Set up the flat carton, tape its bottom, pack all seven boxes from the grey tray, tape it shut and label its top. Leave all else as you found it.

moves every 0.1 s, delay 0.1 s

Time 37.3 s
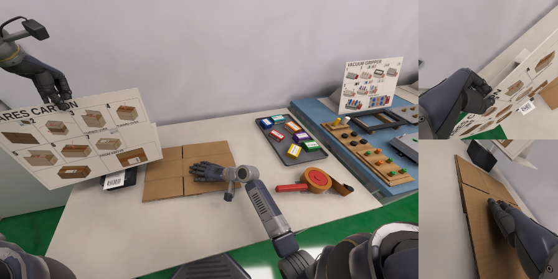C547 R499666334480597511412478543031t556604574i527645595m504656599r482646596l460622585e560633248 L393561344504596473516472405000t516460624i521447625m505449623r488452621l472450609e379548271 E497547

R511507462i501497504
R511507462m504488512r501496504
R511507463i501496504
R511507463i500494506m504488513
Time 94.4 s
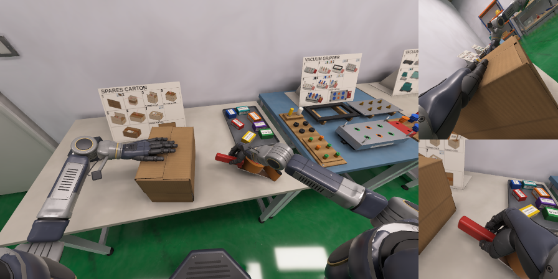C547 R525636349446584498497500600015t518531624i522562626m504561626r488559622l472558609e612593271 L447625337544589513414546478029t555396574i527357597m504347602r482355598l460377585e396612255 E497547

R514469500500500518500 Lt501501501r500498495
R518471500500500518500t498531487l500501500 Lr500497495
R520473501499501518500 Lr500500501
R522475500499500519500 Lr500502504
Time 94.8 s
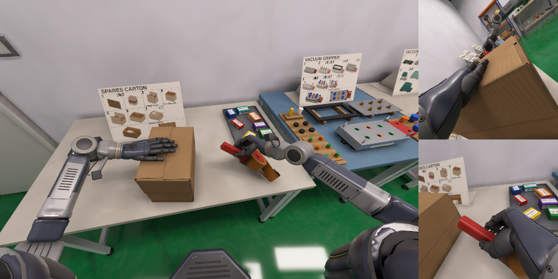C547 R530622349425566497497500600015t518531624i523562626m503560626r488558622l473558609e617590262 L447625337544589512414546478030t555396574i527356597m504347602r482353594l460377585e396612256 E497547

R524477500500500519500 Lr500503504
R526479500500500518500
R527481500500499518500t497531487r501494497l500499500
R528482501500499519500
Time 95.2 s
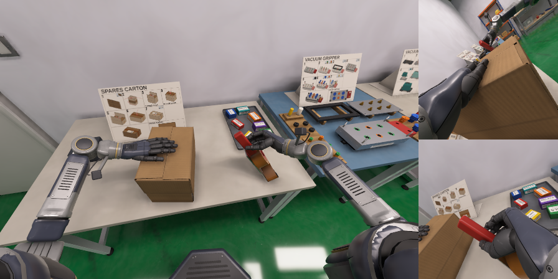C547 R540612350410543498497500600015t518531624i523562626m503560626r488559622l473559609e613601251 L447625337544589512414546478030t555396574i527356596m504347602r482355597l460377585e396612256 E497547

R529484502499500518500e489514496
R531484504499500518500e493508501 Lr500501501
R532482508499500518500e495506508
R532480516499500518500e497502518 Li499502503
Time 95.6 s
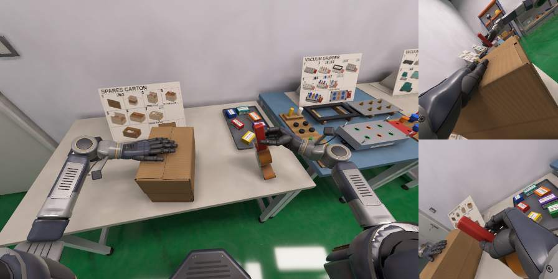C547 R553604351401515497497500600016t517530624i523561626m503560626r488559622l472559609e607608249 L447626337544589512414546478030t556396574i527356596m504347602r482355597l460377585e396612256 E497547

R531478526500499518500e499496529 Lr500501502
R530477534500500517500e496495538
R527479538500500515500e489497544 Li500501501
R517481537500500513500e484498544 Lr500501501
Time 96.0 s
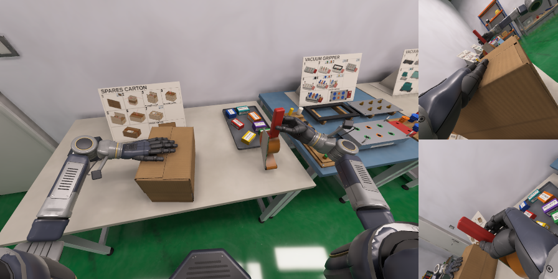C547 R567593361401488496496500600016t517530624i523561626m503560626r488559622l472559609e606607261 L446625337544589512414546478030t555396574i527356597m504347602r482355597l460377585e395612256 E497547

R501483532500500510500t497531487i497481492r500495498l501499500e483499537 Lr501500500
R482485524501501506500 Li499502502r500501500
R462486516503501502500 Lr500501501
R450487512503501500500 Li499503503m499503504
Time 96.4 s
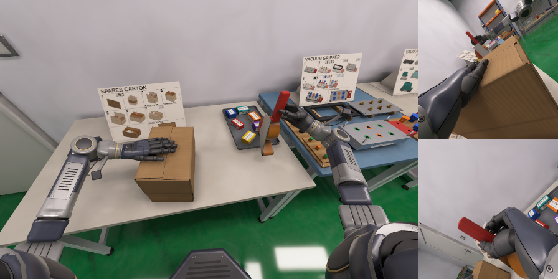C547 R569586375404474496496499600016t516530624i520561626m503560626r487558622l473558609e599607276 L446625337544589512414546478030t556396574i527356596m504347602r483355597l460377585e395612255 E497547

R447488511503501499500e487505509
R448487511503501499500e488502511
R448488510504501499500e487502513
R448488510504501499500 Lt500501501m499502503
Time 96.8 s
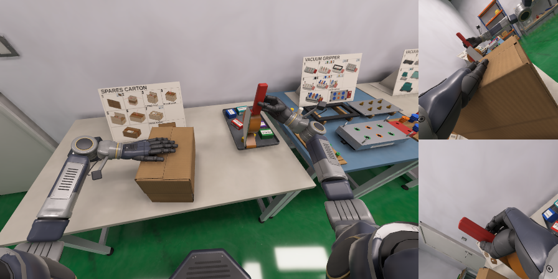C547 R547581381403475496497494600016t516530624i519561626m503560625r487558621l473558609e594609280 L447626337544589512414546478030t556396574i527356596m504346602r482355597l460377585e396612255 E497547

R448488511503501499500 Lr500501502
R448488511503501499500t497531487m502491496l499499500 Li500503503m499502502
R448488510504500499500e482495520 Lt499501502m499504504r500501501
R449487510504500499500 Lm499503503r500502502
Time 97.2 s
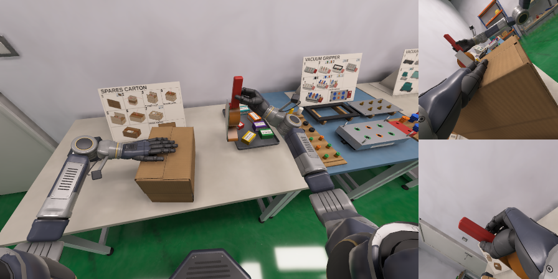C547 R525577386403476495498489599016t516530624i519561626m503560626r487558621l473557609e586610287 L447625337544589512414545478030t554396574i527356596m504346602r482355597l460377585e396612255 E497547

R449488511503501499500 Li499503504r500505505
R449487510503501499500t497531487l501498500 Li499503504m500503503r500501500
R449488510503501499500 Lt500500501
R448488508503501499500 Li499502503r500500499
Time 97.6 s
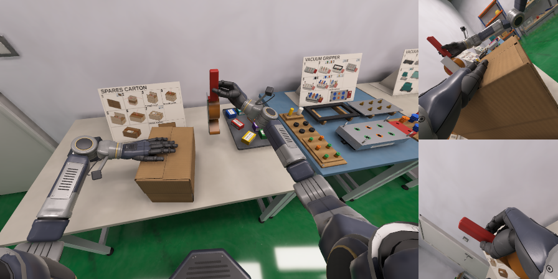C547 R503572391403478494498484599016t515530624i519561626m505560626r487558621l472557609e577607296 L447625337544589512414546478030t554396575i527357597m504347602r482356599l460377585e396612255 E497547

R448489504503501499500 Lr500500499
R448489500 Lt500501500i500502502r500500498
R448489498 Lr500500498
R449491493501500500500 Lr500500498
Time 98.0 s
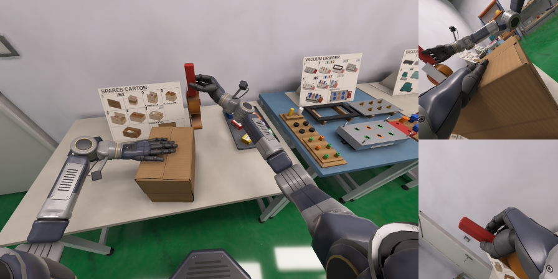C547 R480567393402479494498480598016t515530624i519561625m505560626r487558621l473556609e563604303 L447625337544589513414546478029t555396575i526357598m504347602r482356599l460377585e396613255 E497547

R450495485 Lt500500501r500500497
R462498484 Lt502501501i499501501r500499496
R483499491 Lt500500501r500501498
R498499498t496531487m500492496l499500500 Lt499500500i500501500r500499499
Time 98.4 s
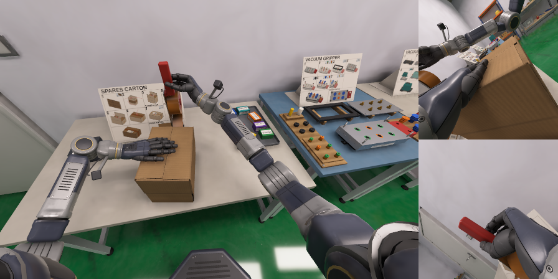C547 R459565388402480493498480598016t515530624i519561625m505560625r487558621l473556609e552604305 L447625337544589512414546478029t555396574i526357598m504347602r482356597l460377585e396612255 E497547

Lt499500500i500501500
Li500501500r500499501
R501499499501500500500 Lt497499500i500501499r500501503
R501498497 Lt497499500i500500498r500501502
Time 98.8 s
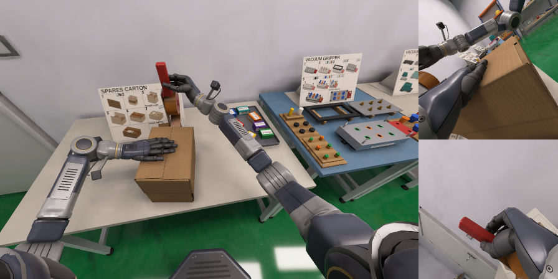C547 R459565388402480494498480598016t515530624i519561625m504560625r487558621l472556610e551604305 L447625337544589512414546478029t553395574i527357597m504347602r482354596l460377585e396612255 E497547

R502498486498500500500e514502498 Lt496499501i500499497r500501501
R502498476494500500500e528501498 Li500498496m500502503r500499499
R502498478491500500500 Li500499496r500501500
R501498485488500500500 Lt498500501i501498495r500501501
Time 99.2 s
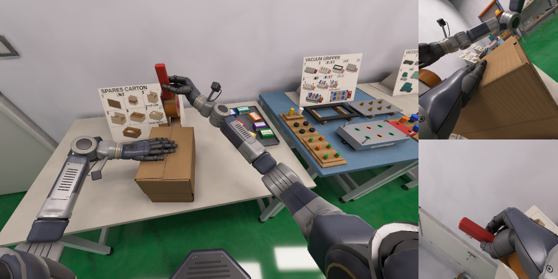C547 R459565383402480495498484599016t514529624i519560625m504560625r487558622l472557610e557605304 L447625337544589512414546478029t551395574i526356596m504346601r482354597l460377585e396612255 E497547

R500499492485499500500i501485494m500493497l502496499 Lt499500501i501497494m500501502
R500499496485499499500 Li500501501
R501493494492500499500t505534487i501490496m500494498l502491497 L501506500t499501501i500502505m501503503
R501486489501500500500t508535487i500492497 Lt500501501i500504506r500502502
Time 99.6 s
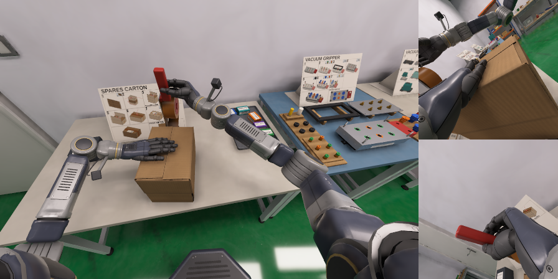C547 R459565379402480499498502600016t507526624i520555624m504559625r487562622l472564611e571592309 L447625337544589512414545478031t552395574i527353591m504345601r482354596l460377585e396612255 E497547

R500484485506499501500t509535487 Li500502503
R501486483507500501500t510535487l501490497 Lm500504503
R501490480509500501500t511535487r501492497 Lt500501501m500502502
R500493477510499501500m500495498 Lt499500501m500503503
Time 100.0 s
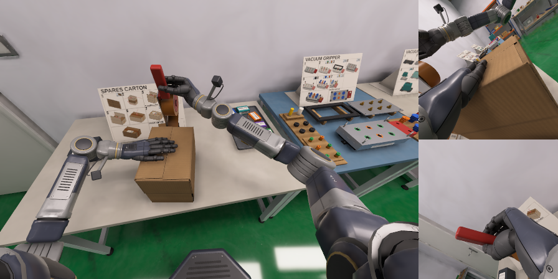C547 R460559374402480498499495600016t507526624i520555624m504559625r487562623l472564610e573591309 L447625337544589512414546478029t551395574i527356596m505347602r483355597l460377585e396612255 E497547

R500497476511499501500t511536487l500492498 Lm499502501
R500498477512500501500t512536487 Lm499502501r499501502
R500500477512500501500 Li500501502m499501500
R501501477512499501500t513536487i500492497r501493497 Lt500501501m500502500
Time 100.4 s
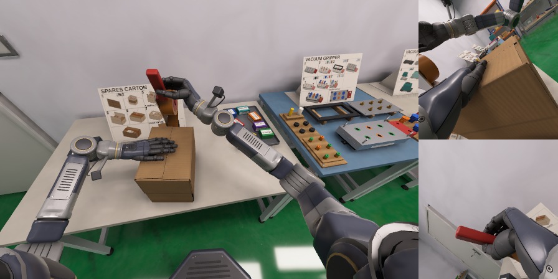C547 R460558364402480493498476597016t508526624i520556624m504559625r487562622l472564610e568605301 L447625337544589512414546478029t551395574i527356596m504347602r482355597l460377585e396612255 E497547

R501503477512499501500 Li500501501m500500498r500500499
R501504478513500501500 Li499504503m500499497r500501501
R501505478513500501500t513535486r501494497l499493498 Li500502501m500501498r500500499
R501504478513500501500 Lt500500501i499505505m500501501r500502502
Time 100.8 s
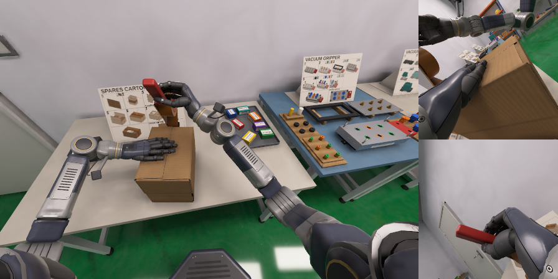C547 R460559355403481489498456590016t510527624i521557625m504560625r488562622l472563610e557619289 L447625337544589512414545478029t551395574i527356597m504346600r482355597l460377585e396612255 E497547

R501502478511500500500 Li500501501
R501499478509500500500t512535486i499489496r500496498 Li499505504m500499501
R501498477 Lt499500500i500501500m500500502
R501500479 L501505500i501501499m500501502
